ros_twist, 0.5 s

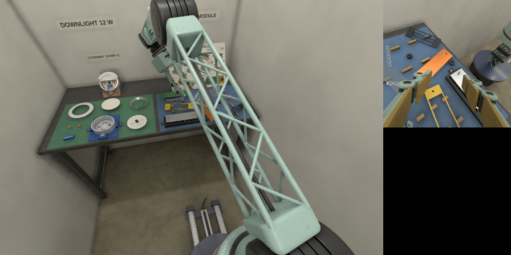R 888 50 156, -47 -48 -74, -73 68 2, 76. Camera 57 194 755, 65 -14 -74, -21 -98 0

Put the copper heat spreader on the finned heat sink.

twist: {linear: {x: -0.045, y: -0.034, z: -0.020}, angular: {x: 0.01, y: 0.07, z: -1.25}}
gripper: {position: 0.076}
